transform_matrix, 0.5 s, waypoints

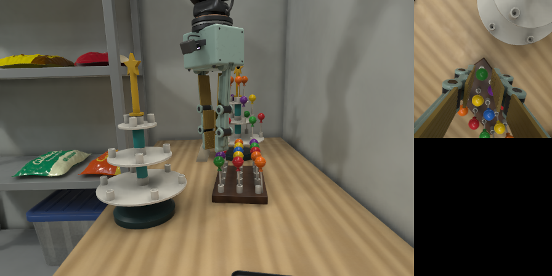R 723 -555 152, -5 0 -100, 78 62 -4, 32. Base. Camera 125 -542 296, 97 1 -23, 0 -100 -3
matrix: -0.624 0.780 -0.052 0.723 0.781 0.625 -0.002 -0.555 0.031 -0.042 -0.999 0.152; gripper: 0.032
base: 0.000 0.000 0.000

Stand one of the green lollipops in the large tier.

matrix: -0.611 0.791 -0.010 0.723 0.791 0.610 -0.051 -0.559 -0.034 -0.039 -0.999 0.116
